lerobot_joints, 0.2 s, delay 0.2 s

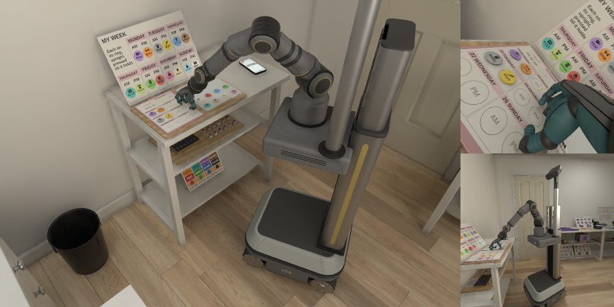R joints -44 41 -39 108 44 7 -9, 550 62 30, 0 0 -100, 97 -25 0, 25, tips 13 13 91, 13 65 92, 5 36 62. Torso joints 501. Base. Camera -86 1085 877, 29 -67 -68, -92 -39 -1
{"j1.pos": -44.4, "j2.pos": 41.0, "j3.pos": -39.4, "j4.pos": 108.4, "j5.pos": 44.3, "j6.pos": 7.0, "j7.pos": -8.5, "grip.pos": 31, "thumb_x.pos": 13.0, "thumb_y.pos": 13.3, "thumb_z.pos": 90.6, "index_x.pos": 13.2, "index_y.pos": 65.3, "index_z.pos": 91.7, "middle_x.pos": 5.4, "middle_y.pos": 36.4, "middle_z.pos": 61.9, "t1.pos": 501.2, "forward.pos": 0.0, "left.pos": 0.0, "turn_left.pos": 0.0}

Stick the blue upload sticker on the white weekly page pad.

{"j1.pos": -1.6, "j2.pos": 27.6, "j3.pos": -7.7, "j4.pos": 118.9, "j5.pos": 32.1, "j6.pos": -3.5, "j7.pos": -23.6, "grip.pos": 31, "thumb_x.pos": 13.0, "thumb_y.pos": 13.3, "thumb_z.pos": 90.7, "index_x.pos": 13.1, "index_y.pos": 65.1, "index_z.pos": 91.7, "middle_x.pos": 5.4, "middle_y.pos": 37.1, "middle_z.pos": 61.9, "t1.pos": 501.2, "forward.pos": 0.0, "left.pos": 0.0, "turn_left.pos": 0.0}
